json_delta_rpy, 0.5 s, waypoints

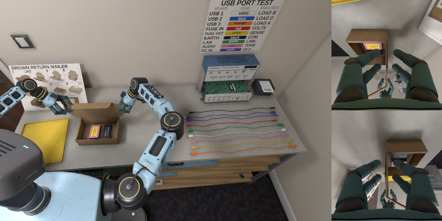R 585 -145 1027, 4 50 -87, -100 6 -2, 25, tips 18 -20 131, 19 21 131, -19 21 131, -19 -21 131. L 595 171 1027, 1 -50 -86, 100 -1 2, 26, tips 19 21 131, 19 -21 131, -19 -21 131, -19 21 131. Base. Camera -60 -315 1849, 59 -7 -80, -8 -100 3

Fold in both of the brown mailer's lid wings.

{"right": {"position": {"x": -15.8, "y": 8.3, "z": -11.8}, "rotation": {"roll": 2.7, "pitch": -1.8, "yaw": -18.0}, "grip": 0.06, "thumb": {"thumb_x": 0.0, "thumb_y": 9.5, "thumb_z": 0.0}, "index": {"index_x": 0.0, "index_y": -9.2, "index_z": 0.0}, "middle": {"middle_x": 0.0, "middle_y": -9.2, "middle_z": 0.0}, "ring": {"ring_x": 0.0, "ring_y": 9.2, "ring_z": 0.0}}, "left": {"position": {"x": -16.1, "y": -7.8, "z": -11.9}, "rotation": {"roll": -2.2, "pitch": -1.5, "yaw": 18.1}, "grip": 0.09, "thumb": {"thumb_x": 0.0, "thumb_y": -7.7, "thumb_z": 0.0}, "index": {"index_x": 0.0, "index_y": 9.2, "index_z": 0.0}, "middle": {"middle_x": 0.0, "middle_y": 9.2, "middle_z": 0.0}, "ring": {"ring_x": 0.0, "ring_y": -9.2, "ring_z": 0.0}}}
